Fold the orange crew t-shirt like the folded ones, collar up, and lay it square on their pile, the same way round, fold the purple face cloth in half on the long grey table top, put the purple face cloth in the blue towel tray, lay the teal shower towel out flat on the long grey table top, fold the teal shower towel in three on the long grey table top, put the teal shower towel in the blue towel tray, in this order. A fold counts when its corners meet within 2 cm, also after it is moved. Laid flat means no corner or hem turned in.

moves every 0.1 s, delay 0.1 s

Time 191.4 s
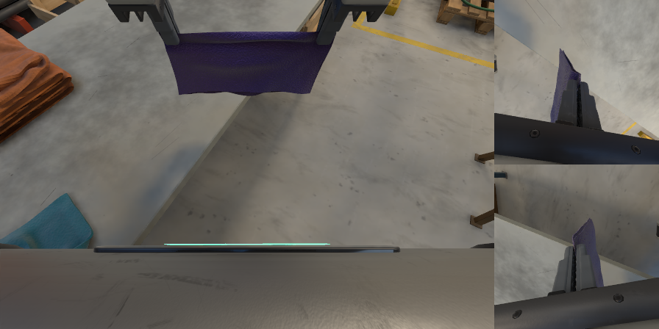C563 R531553332500596529500529404003e599494291 L474553332500596529500471596003e405511298 E500563

B500500424
B500500427
B500500431
B500500436
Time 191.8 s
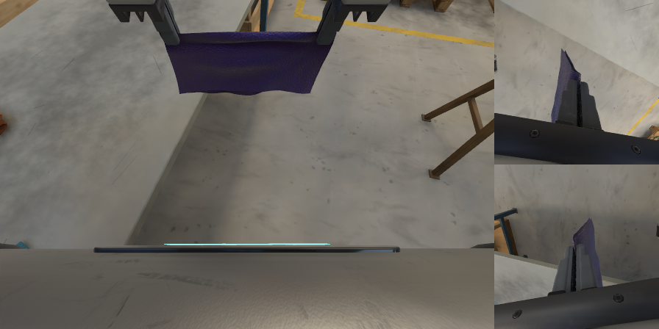C563 R531553332500596529500529404003e599494291 L474553332500596529500471596003e405511298 E500563

R500500500 B500500442
L499500500 B500500449
B500500458
B500500466
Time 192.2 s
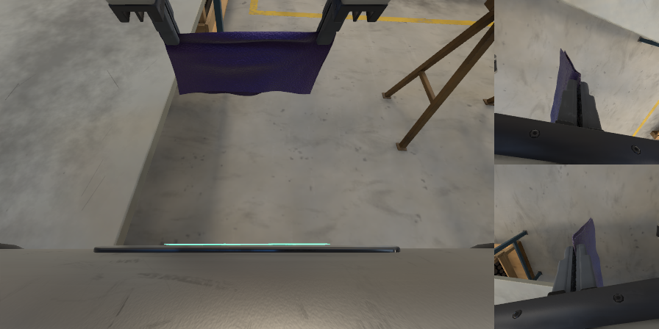C563 R531553332500596529500529404003e599494291 L474553332500596529500471596003e405511298 E500563

R499500500 B500500475
L499500500 B500500485
R499500500 L498500499 B500500494
B502500499
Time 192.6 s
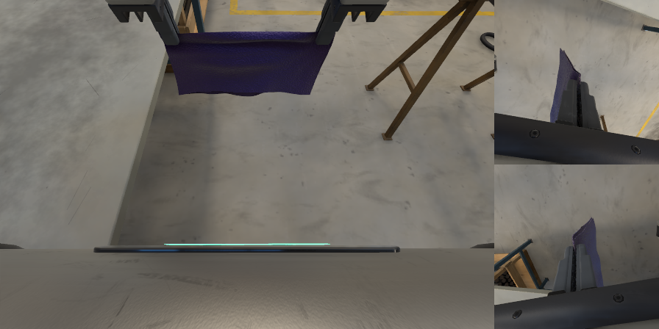C563 R531553332500596529500529404003e598494291 L474553331500596530500470596003e405511298 E500563

B507500501
B512500500
B516500500
B520500500
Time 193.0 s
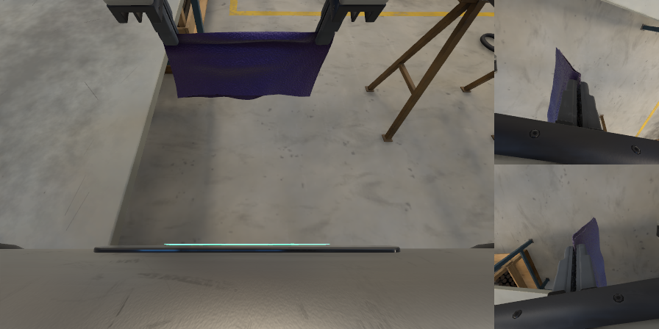C563 R531553332500596529500529404003e598494291 L474553331500596530500470596003e404511298 E500563

B525500500
B529500500
B533500500
B538500500
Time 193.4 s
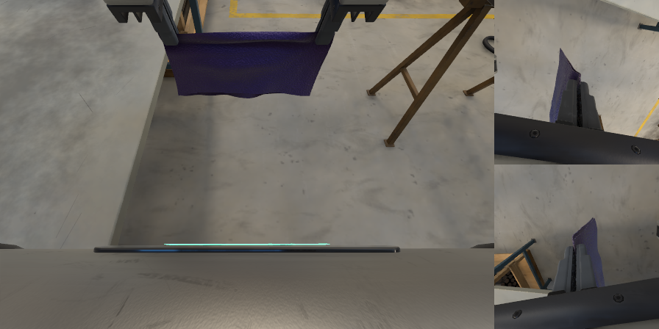C563 R531553332500596529500529404003e598494291 L474553331500596530500470596003e404511298 E500563

B542500500
B545500501
B548500501
B552500500
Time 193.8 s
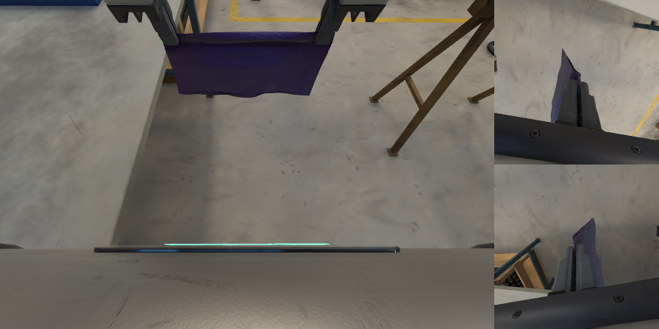C563 R531553332500596529500529404003e598494292 L474553331500596530500470596003e405511298 E500563

B555500500
B558500500
B561500500
B563500501
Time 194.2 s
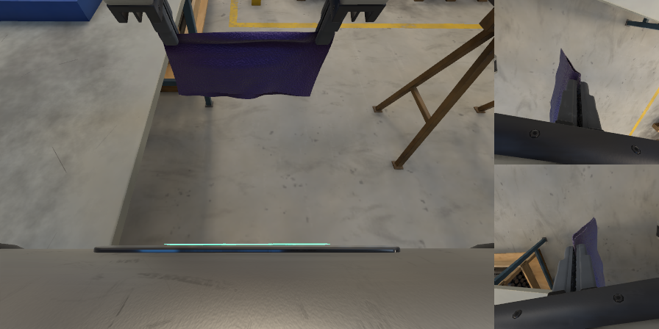C563 R531553332500596529500529404003e598494292 L474553331500596530500470596003e405511298 E500563

B565500501
B567500500
B569500500
B571500501
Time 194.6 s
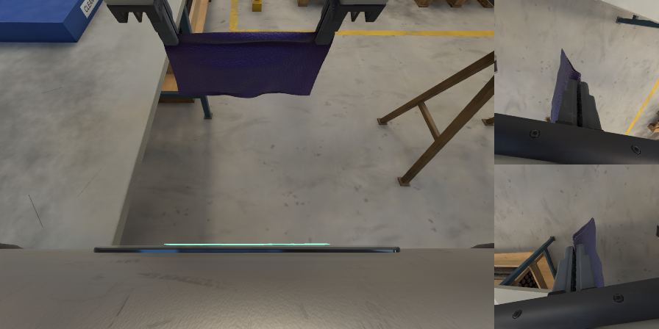C563 R531553332500596529500529404003e598494291 L474553331500596530500470596003e404511298 E500563

B572500501
B572500500
B573500500
B573500500
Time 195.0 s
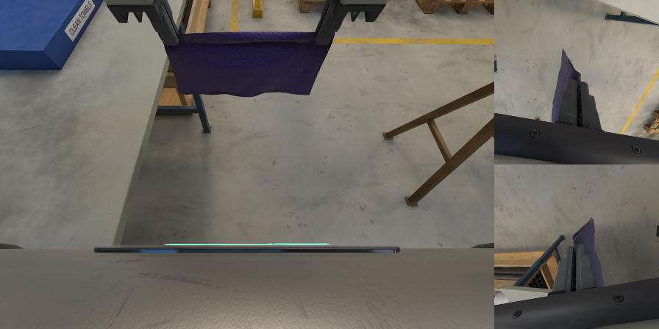C563 R531553332500596529500529404003e598494291 L474553331500596530500470596003e404511298 E500563

B573500501
B573500501
B572500500
B571500500
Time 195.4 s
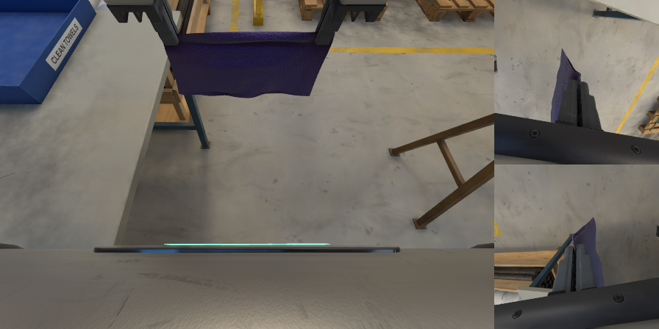C563 R531553332500596529500529404003e598494291 L474553331500596529500471596003e405511298 E500563

B570500500
B569500501
B567500501
B565500500
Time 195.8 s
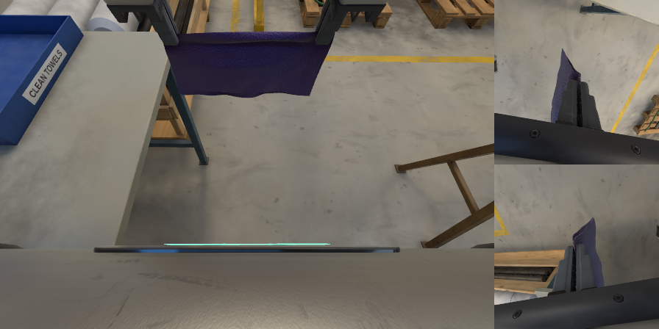C563 R531553332500596529500529404003e598494291 L474553331500596529500471596003e405511298 E500563

B562500500
B560500500
B557500501
B554500501
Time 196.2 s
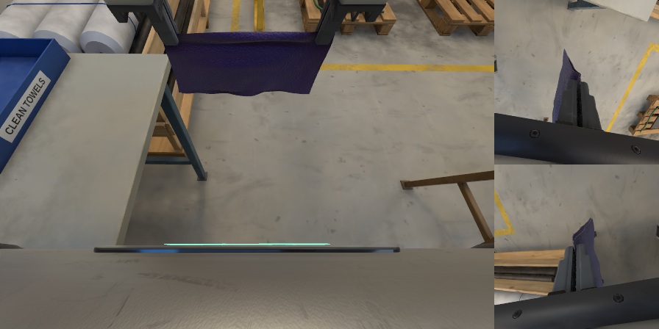C563 R531553332500596529500529404003e598494291 L474553331500596529500471596003e405511298 E500563

B551500500
B548500500
B544500500
B540500500
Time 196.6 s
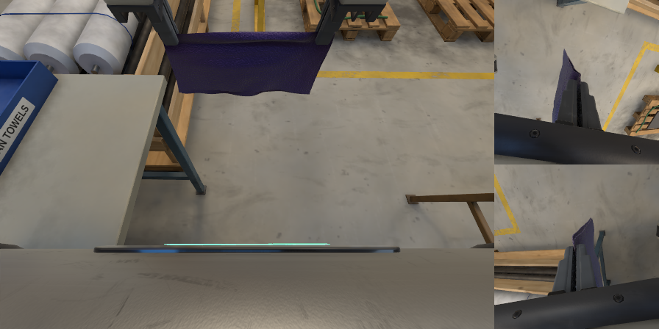C563 R531554332500596529500529404003e598494291 L474553331500596529500471596003e405511298 E500563

B536500500
B532500500
B528500500
B523500501
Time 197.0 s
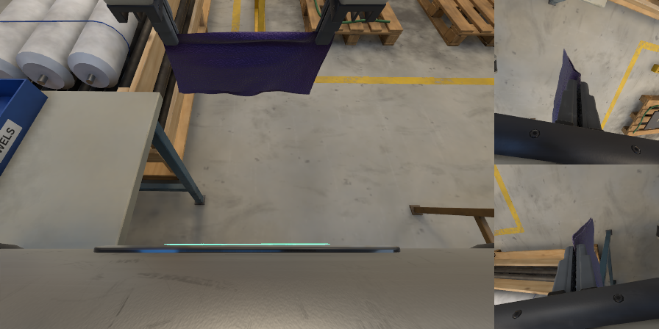C563 R531554332500596529500529404003e598494291 L474553331500596529500471596003e405511298 E500563

B519500501
B515500500
B510500500
B505500500
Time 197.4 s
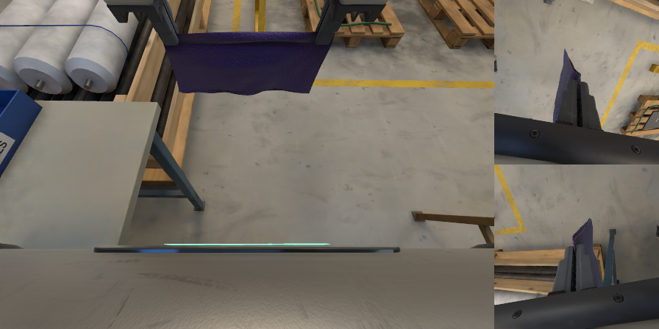C563 R531554332500596529500529404003e598494291 L474554331500596529500471596003e404511298 E500563

B502500501
B501500505
B503500512
B505500520
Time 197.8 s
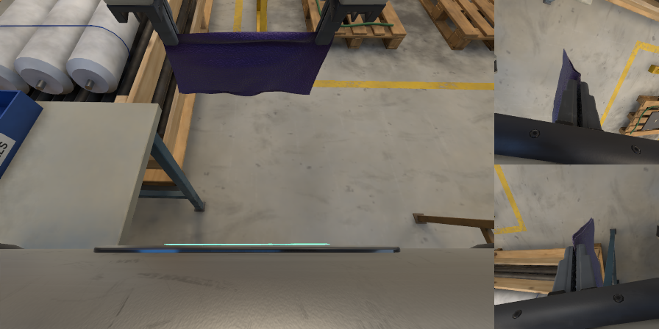C563 R531553332500596529500529404003e598494292 L474553331500596530500470596003e404511298 E500563

R500500501 L499500501 B506500527
B507501533
B509501540
R499500500 B511500546
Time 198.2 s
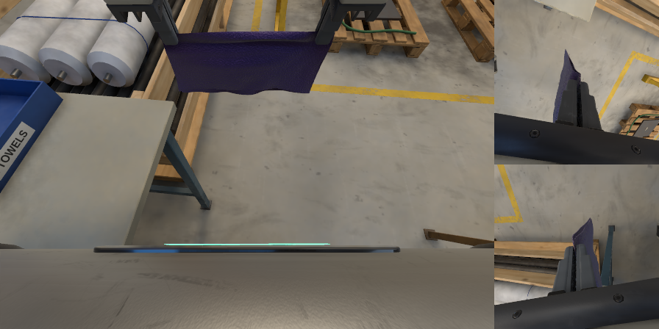C563 R531553332500596529500529404003e598494292 L474553332500596530500470596003e404511298 E500563

L499500500 B512500551
L499500500 B513501556
B514501561
B515501566
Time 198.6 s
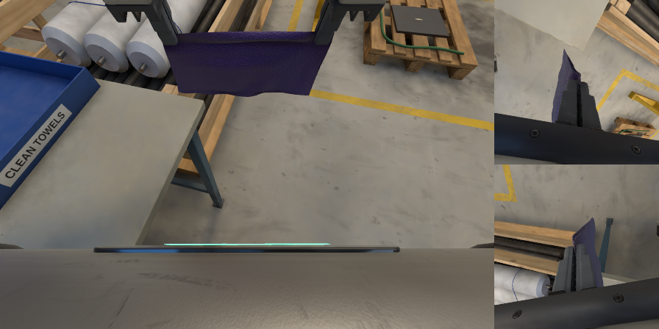C563 R531553332500596529500529404003e598494292 L474553331500596530500470596003e404511298 E500563

B515501570
R500500500 B516501573
L499500499 B517501576
B518501578
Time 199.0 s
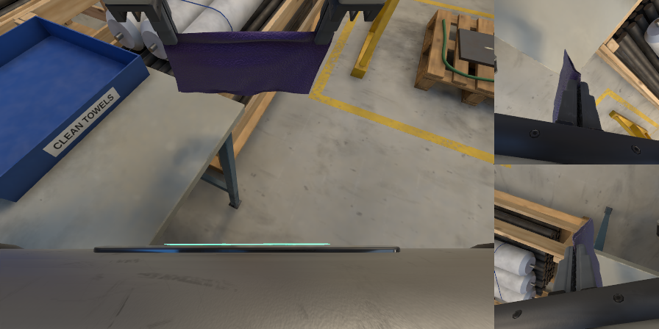C563 R530553332500596529500529404003e598494292 L474553331500596530500470596003e404511298 E500563

L499500500 B518501580
R500500500 B518502582
B518502582
L499500500500499500500 B519501582
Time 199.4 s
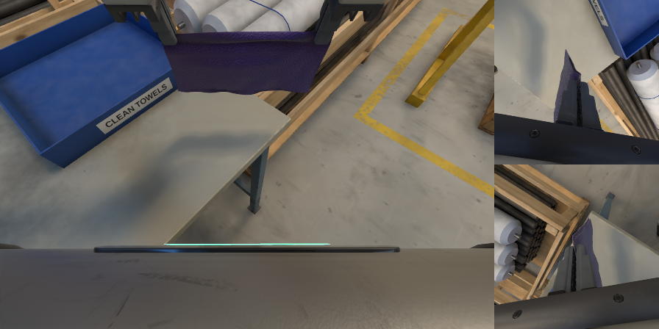C563 R530553332500596529500529404003e598494292 L473553331500596530500470596003e404511298 E500563

B519501581
B518501580
B517502578
B517502576
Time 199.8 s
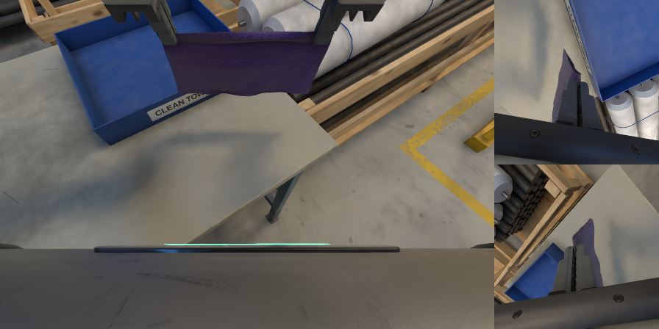C563 R530553332500596529500529404003e598494292 L473553331500596530499470596003e404511298 E500563

L500500500 B516501573
B516501569
B515501565
B514501561
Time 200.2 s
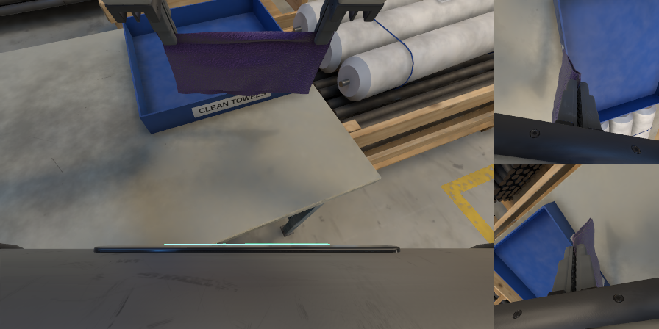C563 R531553332500596529500529404003e598494292 L473553331500596530499470596003e404511298 E500563

B512500557
B511500551
B510500545
R501500500 B509501539
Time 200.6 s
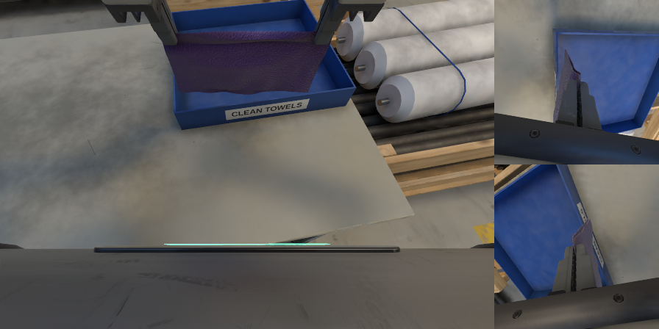C563 R531553332500596529500529404003e598494292 L473553331500596530499470596003e404511298 E500563

L501500500 B507501532
B506500526
B504500519
B503500512
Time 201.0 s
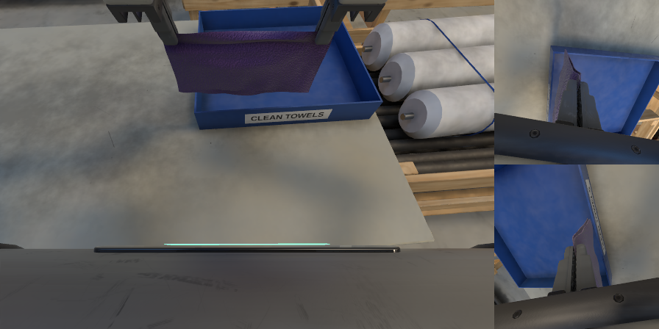C563 R531554332500596529500529404003e598494291 L474553331500596530499470596003e404511298 E500563

L500500500 B501500506
R501500500
hold
hold
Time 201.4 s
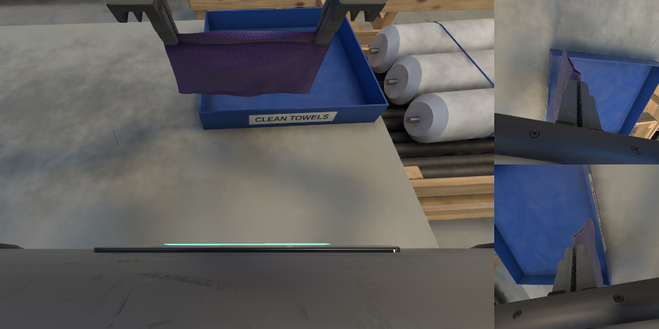C563 R531553332500596529500529404003e598494291 L474553331500596530499470596003e404511298 E500563

R500500500
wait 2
L500500500
E500493
E500477
E500464
